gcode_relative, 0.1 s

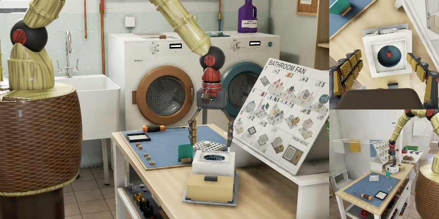R 419 -540 133, 1 -1 -100, 59 -81 1, 105. Base. Camera -640 -1631 616, 60 76 -24, 78 -62 0

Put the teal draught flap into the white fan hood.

G91 G1 X2.1 Y10.9 Z0.9 A0.1 B-0.1 C-4.0 S65.1
